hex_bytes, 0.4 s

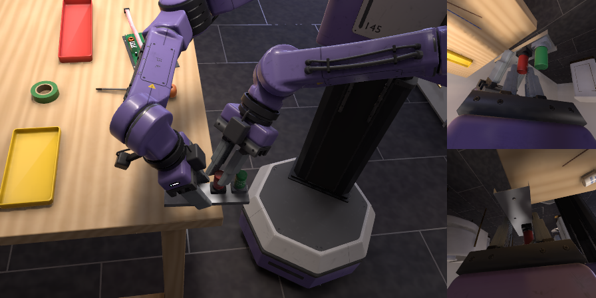R 17 624 415, 47 88 5, -9 0 100, 43. L 48 581 425, -41 82 -41, 72 1 -69, 20. Camera 711, 7 77 64, 100 -9 0

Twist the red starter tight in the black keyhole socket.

800800800800800800A538067F67FEA1E800AFACEF
